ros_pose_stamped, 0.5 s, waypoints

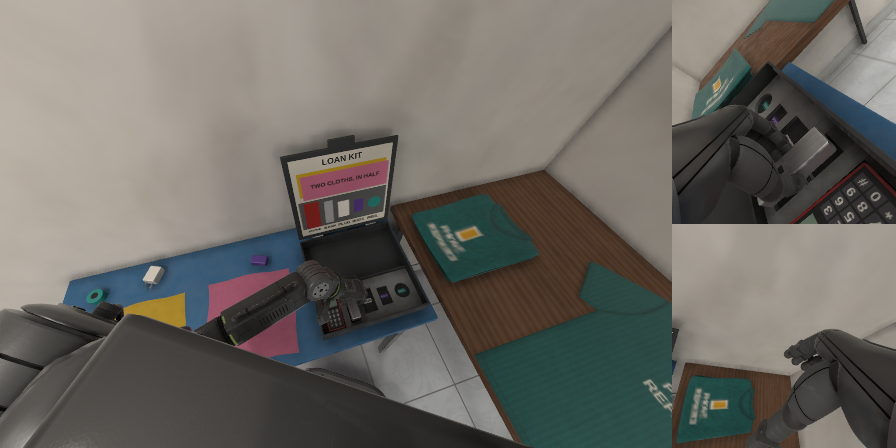R 530 -219 731, 0 0 -100, 100 0 0, 81, tips 13 -10 103, 18 89 104, 3 90 105, -11 90 102, -24 88 86. L 357 39 38, 0 0 -100, -47 88 0, 21, tips 13 -21 105, 18 -55 105, 4 -55 105, -10 -54 103, -24 -52 92. Base. Head 16 54. Camera 123 20 745, 56 16 -81, 28 -96 0
right_pose: {position: {x: 0.5299, y: -0.2190, z: 0.7315}, orientation: {x: -0.707, y: -0.707, z: 0.000, w: 0.001}}
right_gripper: {position: 0.0806}
right_thumb: {thumb_x: 0.0125, thumb_y: -0.0104, thumb_z: 0.1033}
right_index: {index_x: 0.0177, index_y: 0.0890, index_z: 0.1043}
right_middle: {middle_x: 0.0033, middle_y: 0.0896, middle_z: 0.1053}
right_ring: {ring_x: -0.0105, ring_y: 0.0899, ring_z: 0.1022}
right_little: {little_x: -0.0237, little_y: 0.0878, little_z: 0.0858}
left_pose: {position: {x: 0.3571, y: 0.0386, z: 0.0384}, orientation: {x: -0.240, y: 0.971, z: -0.001, w: 0.001}}
left_gripper: {position: 0.0210}
left_thumb: {thumb_x: 0.0135, thumb_y: -0.0212, thumb_z: 0.1046}
left_index: {index_x: 0.0179, index_y: -0.0550, index_z: 0.1054}
left_middle: {middle_x: 0.0038, middle_y: -0.0546, middle_z: 0.1051}
left_ring: {ring_x: -0.0103, ring_y: -0.0536, ring_z: 0.1028}
left_little: {little_x: -0.0236, little_y: -0.0519, little_z: 0.0919}
base: {forward: 0.0000, left: 0.0000, turn_left: 0.000}
head: {pan: 0.280, tilt: 0.951}

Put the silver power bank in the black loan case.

right_pose: {position: {x: 0.5298, y: -0.2189, z: 0.7315}, orientation: {x: -0.707, y: -0.707, z: 0.000, w: 0.000}}
left_pose: {position: {x: 0.3569, y: 0.0382, z: 0.0267}, orientation: {x: -0.241, y: 0.971, z: -0.001, w: 0.001}}
left_gripper: {position: 0.0060}
left_thumb: {thumb_x: 0.0129, thumb_y: -0.0398, thumb_z: 0.0994}
left_index: {index_x: 0.0174, index_y: -0.0446, index_z: 0.1024}
left_middle: {middle_x: 0.0031, middle_y: -0.0504, middle_z: 0.1040}
left_ring: {ring_x: -0.0100, ring_y: -0.0500, ring_z: 0.1017}
left_little: {little_x: -0.0235, little_y: -0.0527, little_z: 0.0919}
base: {forward: 0.0000, left: -0.0001, turn_left: 0.000}
